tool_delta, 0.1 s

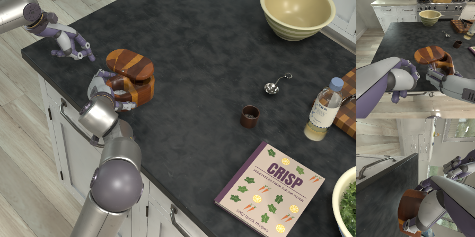R -84 1119 970, 59 59 56, -71 4 70, 86, tips 17 3 137, 28 106 138, 6 106 138, -17 105 134. L -213 1052 1006, 27 84 -48, -47 -32 -82, 0, tips 36 -86 104, 29 -124 133, 6 -28 83, -11 -24 77. Camera 1240, 6 78 62, 100 -7 0

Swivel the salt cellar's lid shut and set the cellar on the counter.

R499500499500499500485t498533497i500482502m500488500r500494500 L501494503t500500500i500499500m500500500r500500500
